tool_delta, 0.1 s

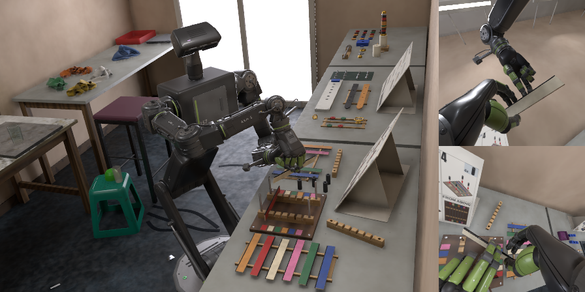R 147 796 1368, -16 96 22, 57 27 -77, 15, tips 15 31 124, 24 62 125, 6 61 125, -10 40 66, -21 40 59. L 173 820 1404, 59 26 -76, -16 97 20, 25, tips 15 -25 124, 24 -66 125, 6 -65 125, -10 -41 61, -21 -40 55. Base. Camera 1051, -6 45 89, 99 13 0

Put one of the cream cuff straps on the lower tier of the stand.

R500500514500500500493t500502500i500495500m500495500r500500500l500500500 L500500500500500500485t501496499i500501500m500502499r500500500l500500500 B500500500
